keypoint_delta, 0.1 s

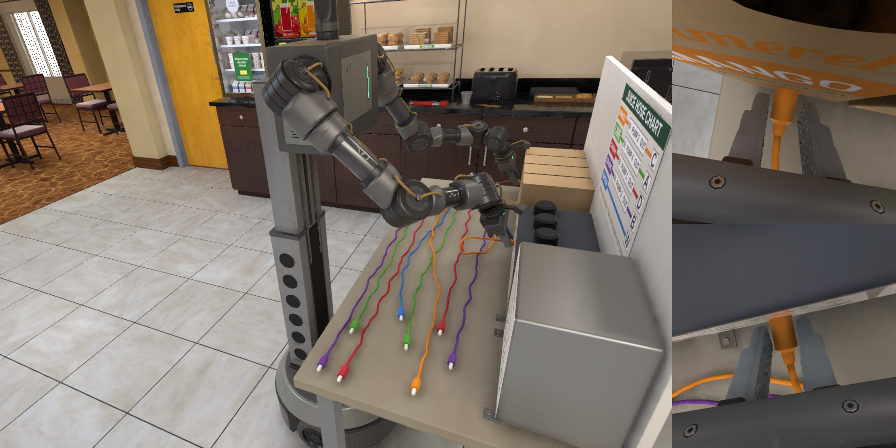R 488 651 1045, 51 86 8, -39 31 -87, 22. L 692 650 1503, 49 87 4, -40 26 -88, 25. Base. Camera 715, -3 47 88, 100 7 0

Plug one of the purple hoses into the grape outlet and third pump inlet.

R497496501500500499500500499 L497495500501499500501500500 B500500500
